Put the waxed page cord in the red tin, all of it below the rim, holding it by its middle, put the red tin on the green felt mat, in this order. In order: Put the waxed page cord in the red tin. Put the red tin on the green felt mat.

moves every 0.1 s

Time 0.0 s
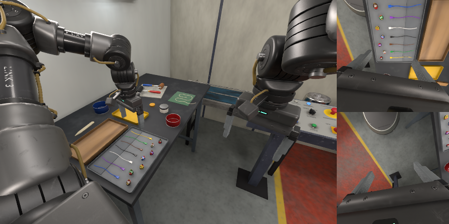C535 R553576312500600500423500564110e565488245 L461602369500600500423500564110e412512337

hold
Re504502502
Re510505504
Re514508506
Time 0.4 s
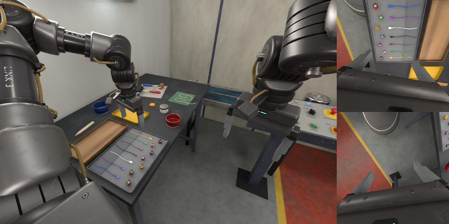C535 R553576312500600500423500564110e567489246 L461602369500600500423500564110e412512337

Re515510507
Re515511508
Re514512509
Re511510508
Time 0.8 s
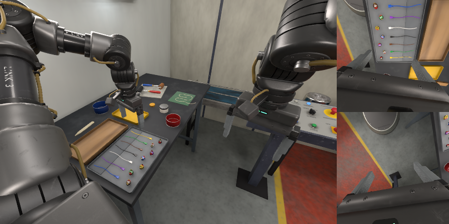C535 R553576312500600500423500564110e574493249 L461602369500600500423500564110e412512337

hold
hold
R500500499
hold
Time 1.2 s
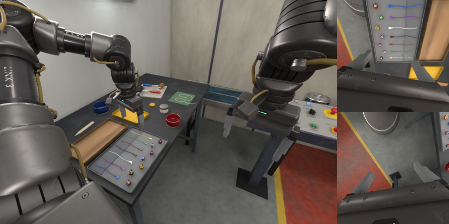C535 R553576312500600500423500564110e575495250 L461602369500600500423500564110e412512337

hold
hold
B505500499
B514500499
B524500498
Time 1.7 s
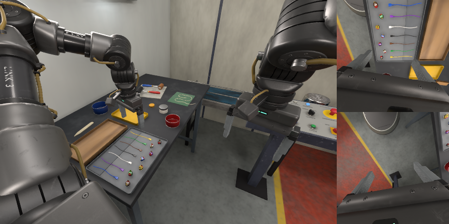C535 R553576313500600500423500564110e576495251 L461602369500600500423500564110e413512338

B532500496
B540500495
B548500495
B555500494
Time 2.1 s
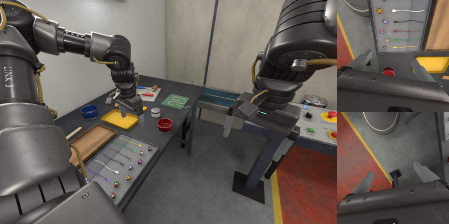C535 R553576312500600500423500564110e577495252 L461602369500600500423500564110e414512340

B560500493
B564499493
B568499492
B569500494
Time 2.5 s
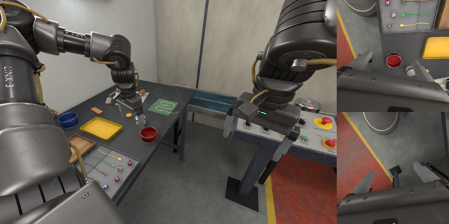C535 R553576312500600500423500564110e575495250 L461602369500600500423500564110e412512337

B569500494
B569499492
B566499492
L501499499 B563500495
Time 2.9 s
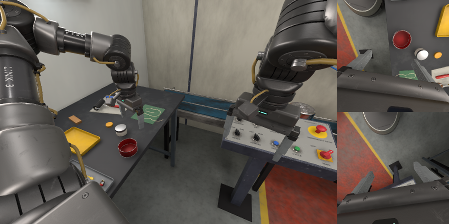C535 R553576312500600500423500564110e575495250 L461602369500600500423500564110e412512337

B558500495
B554500494
B546500495
B539500496
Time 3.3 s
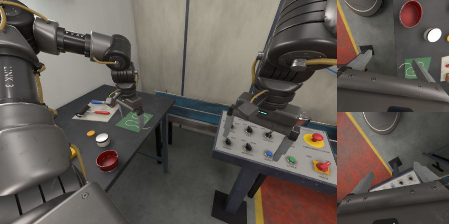C535 R553576312500600500423500564110e576495251 L461602369500600500423500564110e413511338

B531500496
B522500497
B513500498
hold
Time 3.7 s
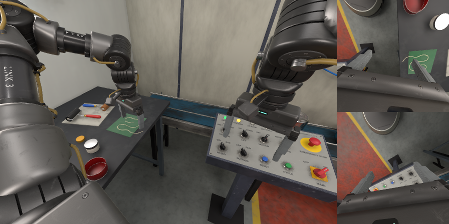C535 R552576312500600500423500564110e574495250 L461602369500600500423500564110e412511337

hold
hold
hold
hold
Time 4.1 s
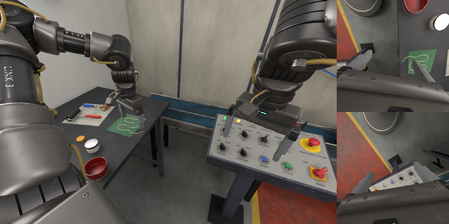C535 R553576312500600500423500564110e575495251 L461602369500600500423500564110e412512338

L496509515500509500460
L490516528500518500460
L485523539500525500460
L484526544500528500460
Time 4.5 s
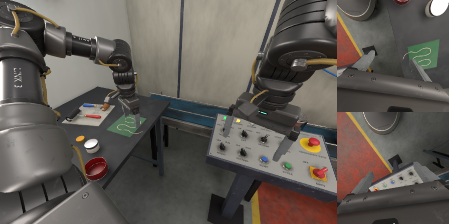C535 R553576312500600500423500564110e575495251 L458608379500600499439500579089e414514341

L483527546500530500460
L483526546501530500460
L484526546501530500460
L484527545501529500466
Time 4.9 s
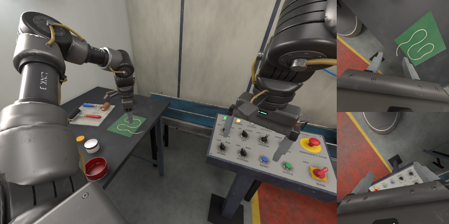C535 R553576312500600500423500564110e575495250 L450619397500600499477501597047e423520348

L485531542501527500500
L487537537501524500500
L490543527501517500500
L494544517501511500500
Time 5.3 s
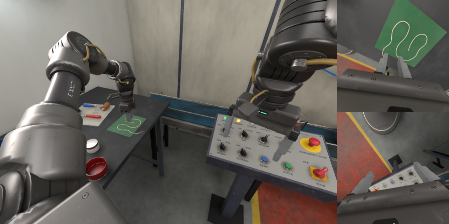C535 R553576312500600500423500564110e575495250 L444634412499600499510501599028e433532357

L497538508
L500527502
L501515499
hold
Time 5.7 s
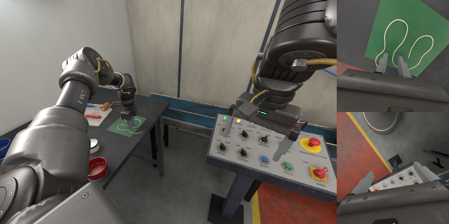C535 R553576312500600500423500564110e575495250 L444646414499600499515501599028e435541360

hold
hold
hold
L500501500
L500503500
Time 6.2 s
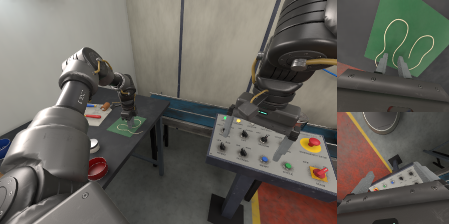C535 R553576312500600500423500564110e575495250 L444647414500600499515501599028e435541360

L500505500
L500506501501501499500
L500506501
L500506500
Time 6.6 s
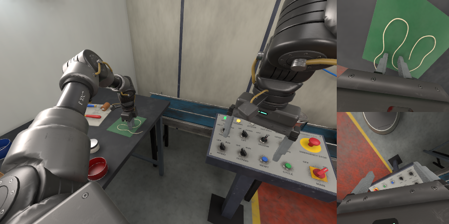C535 R553576312500600500423500564110e575495250 L444649415500600500515500599028e434543360

L500500500
hold
L500500500
hold
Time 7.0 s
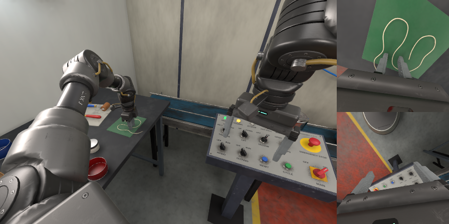C535 R553576312500600500423500564110e575495250 L444649415500600500515500599028e435543360

hold
hold
L500500500500500500472
hold
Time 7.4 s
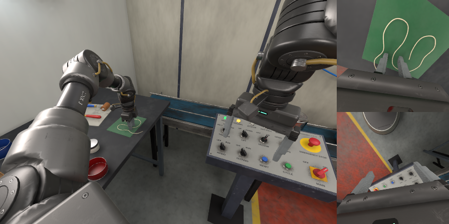C535 R553576312500600500423500564110e575495250 L444649415500600500515500599025e435543360

hold
hold
hold
hold
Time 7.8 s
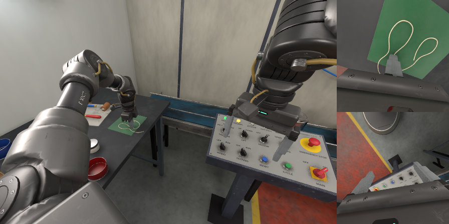C535 R553576312500600500423500564110e575495250 L444649415500600500515500599000e435543360

hold
hold
L500494500
L500487500500500501500
L501474499
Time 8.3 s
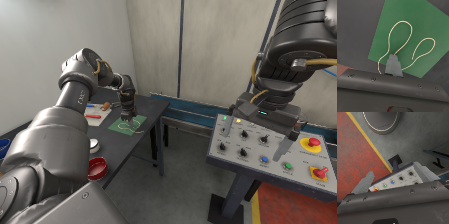C535 R553576312500600500423500564110e575495250 L444647415500600500515500599000e435541359

L501462499
L501451499
L500446499
L500444500
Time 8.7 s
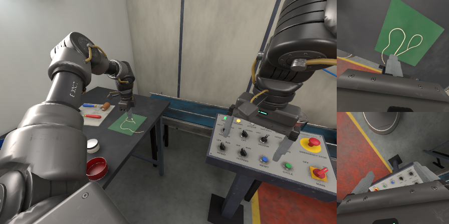C535 R553576312500600500423500564110e575495250 L444631414500600500515500599000e433529356

L500444500
L501443499
L500443497
L499444493
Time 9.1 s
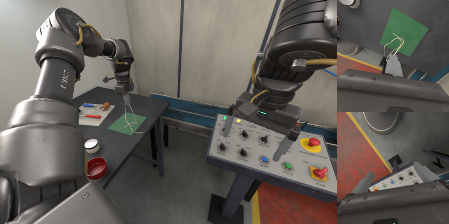C535 R553576312500600500423500564110e575495250 L444605414500600501515500599000e435516350

L498442488
L497443482
L495444476
L493450470
